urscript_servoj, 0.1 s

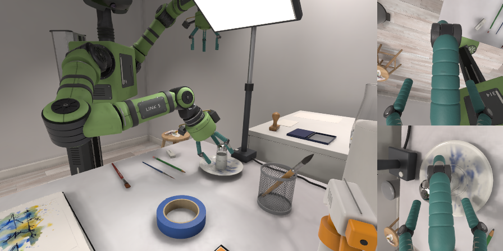R joints 23 62 -31 120 54 -65 47, 503 -256 67, 54 23 -81, 1 -96 -27, 81. L joints 143 9 -119 70 -36 95 -130, 455 36 408, 0 0 -100, 0 -100 0, 102. Torso joints 659. Camera 430 -883 336, -4 96 -27, 100 5 0
servoj([0.4091, 1.0753, -0.5421, 2.0937, 0.9338, -1.1302, 0.8225]) # right
rq_move(53) # right
servoj([2.4906, 0.1544, -2.0792, 1.2226, -0.6323, 1.6623, -2.2728]) # left
rq_move(0) # left
set_torso([0.659])

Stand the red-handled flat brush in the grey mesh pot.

servoj([0.4143, 1.0782, -0.5428, 2.0965, 0.9380, -1.1336, 0.8243]) # right
servoj([2.4926, 0.1526, -2.0787, 1.2163, -0.6307, 1.6672, -2.2750]) # left
set_torso([0.682])
